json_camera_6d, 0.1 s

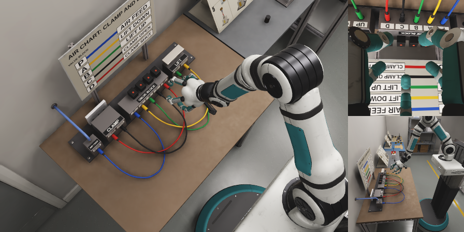R 18 -89 1344, -53 -7 85, -84 -9 -53, 68, tips 0 -42 147, 40 -13 147, 25 34 147, -25 34 146, -40 -13 147. Base. Camera 2264, 0 -38 -93
{"arm": {"position": [0.018, -0.089, 1.344], "rotation": [-0.118, 0.993, 0.010, -0.840, -0.094, -0.534], "gripper": 0.068, "thumb": [0.000, -0.042, 0.147], "index": [0.040, -0.013, 0.147], "middle": [0.025, 0.034, 0.147], "ring": [-0.025, 0.034, 0.146], "little": [-0.040, -0.013, 0.147]}, "base": [0.000, 0.000, 0.000]}

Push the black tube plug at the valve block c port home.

{"arm": {"position": [0.026, -0.088, 1.330], "rotation": [-0.115, 0.993, 0.005, -0.843, -0.094, -0.529], "gripper": 0.069, "thumb": [0.000, -0.043, 0.147], "index": [0.040, -0.013, 0.146], "middle": [0.025, 0.035, 0.147], "ring": [-0.025, 0.035, 0.146], "little": [-0.041, -0.013, 0.147]}, "base": [0.000, 0.000, 0.000]}
